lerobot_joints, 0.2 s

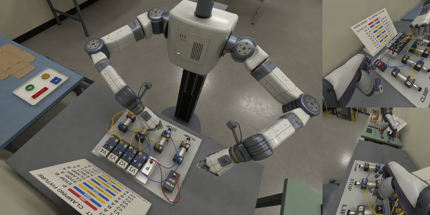R joints 75 33 -85 99 102 -54 -8, 462 14 174, -32 11 -94, 31 95 1, 20, tips 15 22 124, 15 72 126, 6 43 74, -10 41 66, -21 39 60. L joints 42 68 -41 105 93 -59 4, 520 279 197, -16 -31 -94, -89 45 0, 17, tips 17 -25 106, 17 -69 108, 7 -44 74, -10 -40 66, -22 -39 59. Torso joints 765. Base. Camera 814 211 897, -51 -26 -82, -50 87 3
{"right_j1.pos": 75.3, "right_j2.pos": 33.3, "right_j3.pos": -85.4, "right_j4.pos": 99.2, "right_j5.pos": 101.9, "right_j6.pos": -53.7, "right_j7.pos": -7.9, "right_grip.pos": 21, "right_thumb_x.pos": 15.1, "right_thumb_y.pos": 22.1, "right_thumb_z.pos": 124.3, "right_index_x.pos": 15.2, "right_index_y.pos": 71.9, "right_index_z.pos": 125.6, "right_middle_x.pos": 6.4, "right_middle_y.pos": 43.2, "right_middle_z.pos": 73.9, "right_ring_x.pos": -9.7, "right_ring_y.pos": 40.6, "right_ring_z.pos": 66.3, "right_little_x.pos": -21.1, "right_little_y.pos": 39.1, "right_little_z.pos": 59.5, "left_j1.pos": 41.8, "left_j2.pos": 67.8, "left_j3.pos": -41.2, "left_j4.pos": 104.6, "left_j5.pos": 92.6, "left_j6.pos": -58.7, "left_j7.pos": 4.3, "left_grip.pos": 18, "left_thumb_x.pos": 16.9, "left_thumb_y.pos": -24.6, "left_thumb_z.pos": 106.5, "left_index_x.pos": 16.9, "left_index_y.pos": -69.2, "left_index_z.pos": 107.8, "left_middle_x.pos": 6.6, "left_middle_y.pos": -43.8, "left_middle_z.pos": 73.9, "left_ring_x.pos": -9.9, "left_ring_y.pos": -39.9, "left_ring_z.pos": 66.0, "left_little_x.pos": -21.7, "left_little_y.pos": -38.9, "left_little_z.pos": 59.3, "t1.pos": 764.9, "forward.pos": 0.0, "left.pos": 0.0, "turn_left.pos": 0.0}

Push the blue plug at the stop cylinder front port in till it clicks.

{"right_j1.pos": 76.9, "right_j2.pos": 35.2, "right_j3.pos": -83.6, "right_j4.pos": 100.6, "right_j5.pos": 104.0, "right_j6.pos": -56.3, "right_j7.pos": -7.8, "right_grip.pos": 21, "right_thumb_x.pos": 14.9, "right_thumb_y.pos": 21.7, "right_thumb_z.pos": 124.5, "right_index_x.pos": 15.2, "right_index_y.pos": 71.6, "right_index_z.pos": 125.6, "right_middle_x.pos": 6.1, "right_middle_y.pos": 43.3, "right_middle_z.pos": 73.6, "right_ring_x.pos": -9.7, "right_ring_y.pos": 40.7, "right_ring_z.pos": 66.4, "right_little_x.pos": -20.8, "right_little_y.pos": 39.0, "right_little_z.pos": 59.5, "left_j1.pos": 41.8, "left_j2.pos": 67.7, "left_j3.pos": -41.2, "left_j4.pos": 104.5, "left_j5.pos": 92.5, "left_j6.pos": -58.8, "left_j7.pos": 4.2, "left_grip.pos": 18, "left_thumb_x.pos": 17.0, "left_thumb_y.pos": -24.9, "left_thumb_z.pos": 106.8, "left_index_x.pos": 17.1, "left_index_y.pos": -69.3, "left_index_z.pos": 107.2, "left_middle_x.pos": 6.6, "left_middle_y.pos": -43.9, "left_middle_z.pos": 74.1, "left_ring_x.pos": -10.0, "left_ring_y.pos": -39.8, "left_ring_z.pos": 65.9, "left_little_x.pos": -21.5, "left_little_y.pos": -38.9, "left_little_z.pos": 59.3, "t1.pos": 764.8, "forward.pos": 0.0, "left.pos": 0.1, "turn_left.pos": 0.0}
